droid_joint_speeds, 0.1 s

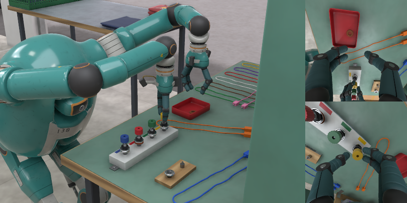R joints 135 18 -73 77 101 -95 -46, 435 158 96, 0 1 -100, -70 71 1, 30, tips 0 -24 146, 12 23 147, -12 23 147. L joints 152 104 -106 118 -70 93 43, 427 349 126, 0 0 -100, 100 2 0, 40, tips 0 29 145, 12 -28 146, -12 -28 146. Torso joints 325. Base. Camera 1192 -771 704, -60 68 -42, 75 66 0

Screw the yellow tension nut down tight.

[0.02, -0.02, 0.03, 0.00, -0.05, -0.03, -2.04, 0.76, 0.000, 0.000, 0.000, 0.000, 0.000, 0.000, 0.000, 0.000, 0.000, 0.02, 0.00, 0.02, -0.01, 0.01, 0.03, 0.00, 0.68, 0.000, 0.000, 0.000, 0.000, 0.000, 0.000, 0.000, 0.000, 0.000, -0.010, 0.000, 0.000, 0.00]
